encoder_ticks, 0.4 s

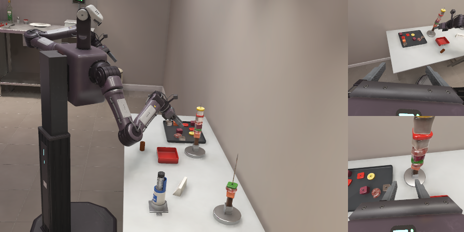R joints -1 42 -11 127 -28 -86 -92, 497 -307 162, 61 -39 -69, -54 -84 0, 48. L joints 72 115 -53 130 -51 38 -99, 397 309 374, 47 -57 -67, -77 -63 0, 110. Torso joints 755. Base. Camera -775 -1714 950, 61 70 -37, 78 -62 10
2032,2524,1923,3490,1728,1070,997,48,2872,3354,1440,3528,1473,2480,917,110,755,0,0,2048

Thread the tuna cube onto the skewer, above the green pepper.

2270,2477,1666,3357,1728,1064,1048,48,2873,3355,1439,3529,1474,2482,917,110,755,0,0,2048
